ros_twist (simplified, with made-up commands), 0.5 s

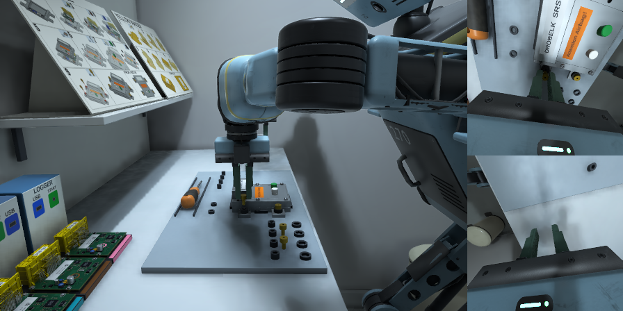R 453 -312 93, 1 0 -100, 100 2 1, 28. L 488 84 65, 0 0 -100, -100 -2 0, 12. Base. Camera 451 759 308, 8 -97 -23, -100 -7 -4

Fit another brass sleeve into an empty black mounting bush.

right_twist: {linear: {x: 0.000, y: 0.000, z: 0.000}, angular: {x: 0.00, y: 0.00, z: 0.00}}
right_gripper: {position: 0.028}
left_twist: {linear: {x: 0.000, y: 0.000, z: -0.004}, angular: {x: 0.00, y: 0.00, z: 0.00}}
left_gripper: {position: 0.000}
cmd_vel: {linear: {x: 0.000, y: 0.000}, angular: {z: 0.000}}
